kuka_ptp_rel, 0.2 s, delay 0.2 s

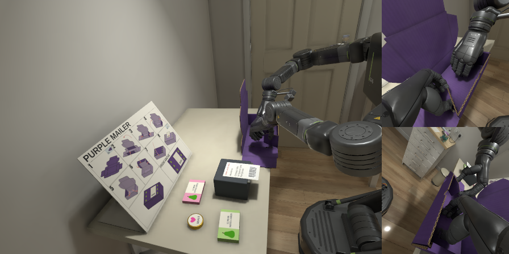R joints 78 38 -92 99 91 -45 -36, 454 -48 838, 13 1 -99, 2 100 1, 34, tips 14 21 124, 21 70 124, 4 71 125, -12 73 121, -27 74 109. L joints 73 49 -84 110 70 -44 39, 452 77 871, -19 -31 -93, -86 51 0, 26, tips 14 -26 124, 21 -67 125, 4 -67 125, -12 -68 122, -28 -70 109. Torso joints 273. Base. Camera 409 942 1382, 37 -81 -45, -93 -34 -14

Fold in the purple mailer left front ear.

R: GRIP(19.6)
L: PTP_REL {A1 -0.01, A2 -0.06, A3 0.01, A4 0.08, A5 -0.14, A6 -0.05, A7 0.18}
L: GRIP(15.6)
L: SET_thumb({thumb_x 0.3, thumb_y -7.8, thumb_z -1.6})
L: SET_index({index_x 0.0, index_y 4.0, index_z -0.8})
L: SET_middle({middle_x 0.0, middle_y 1.7, middle_z -0.4})
